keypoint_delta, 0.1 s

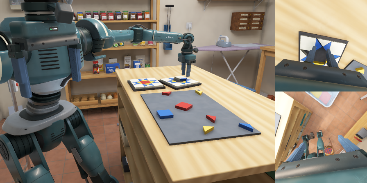R -174 123 416, 0 100 0, -54 0 -84, 110. L 285 324 1237, 0 100 0, 43 0 -90, 34. Base. Camera 376, -1 33 94, 100 2 0

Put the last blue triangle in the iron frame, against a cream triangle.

R500500500 L507486456493500496506500502 B500500500
